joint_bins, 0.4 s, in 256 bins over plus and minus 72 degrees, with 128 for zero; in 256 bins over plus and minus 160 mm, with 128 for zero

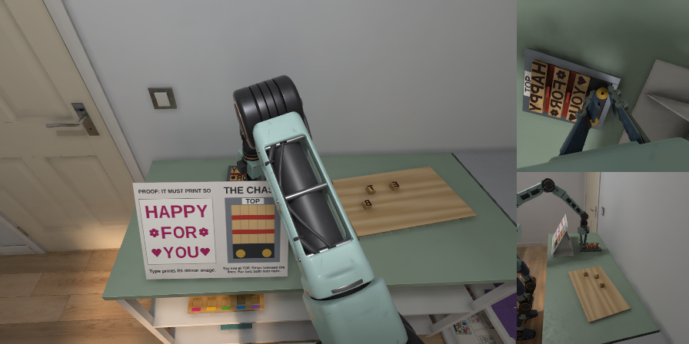R joints -21 59 -13 77 16 46 63, 608 134 854, -1 0 -100, -87 -50 1, 24. Torso joints 427. Base. Camera 1 133 1566, 71 -2 -71, -3 -100 0

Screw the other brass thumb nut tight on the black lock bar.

117 131 109 128 150 131 202 36 128 128 128 128
